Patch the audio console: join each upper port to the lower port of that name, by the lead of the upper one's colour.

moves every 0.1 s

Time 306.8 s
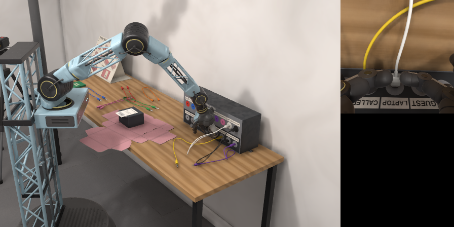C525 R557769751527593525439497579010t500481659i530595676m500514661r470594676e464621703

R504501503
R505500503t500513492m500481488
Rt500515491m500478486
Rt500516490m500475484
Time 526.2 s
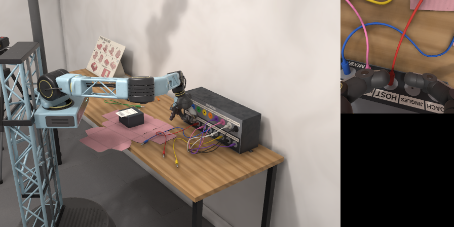C525 R530763783530595506434516573021t500477658i530623659m500521660r470625656e471669672

R470476510500503501500m500501500e498482502
R469481517501507502500e502486509
R471486523503510502500e505491514
R473491528503513502500e509496521
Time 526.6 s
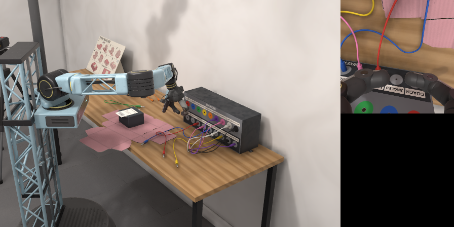C525 R517753789529596506440513579023t500476658i530623659m500522660r470625656e471663675

R474495533504516503500e512500526
R474498536505517503500e513503529
R475499536505517502500e513505531
R475498535505518501500e512504531
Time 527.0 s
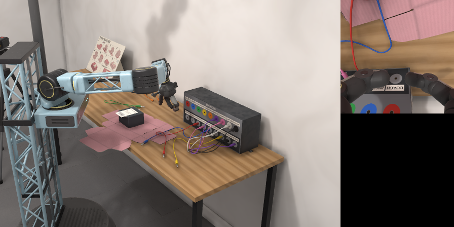C525 R506752803527596505460506592023t500476658i530623659m500522660r470625656e476664686

R475497535505518501500e511503532
R475497535505517501500e510503532
R475498535505517501500e509502534
R477499536505518500500e509503538
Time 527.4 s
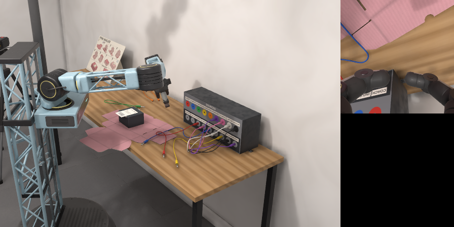C525 R495751817527596505485499599023t500476658i530623659m500522660r470625656e480665700

R479500538504518500500e509504542
R481502540503518500500e508504549
R483505541501518500500e507505552
R484506542501518500500e505507554
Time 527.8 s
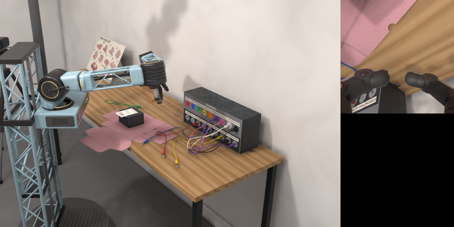C525 R487752833528596501512495599023t500476658i530623659m500522660r470625656e483666719

R485506542501518500500e502506556
R486506542500518500500e500508555
R486506543500518499500e497508556
R486506543500518499500e495509554
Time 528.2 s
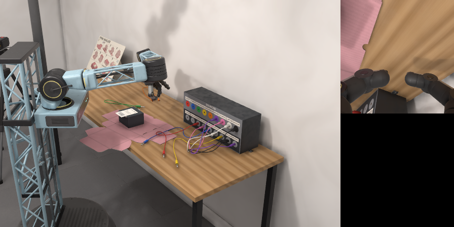C525 R481754850527596494537495593023t500476658i530623659m500522660r470625656e483670742

R486506542500518499500e492508554
R486505542500518500500e490509552
R486506543501518500500e488510550
R486506543501518499500e486511549
